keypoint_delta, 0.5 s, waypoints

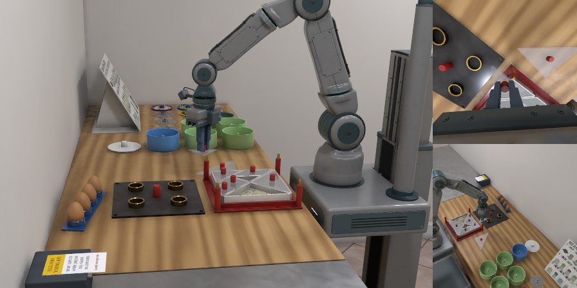R -30 488 1547, -1 100 0, 61 1 80, 14. Base. Camera 609, 1 30 96, 100 -2 0

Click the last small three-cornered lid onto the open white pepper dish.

R617516461511500512494499490
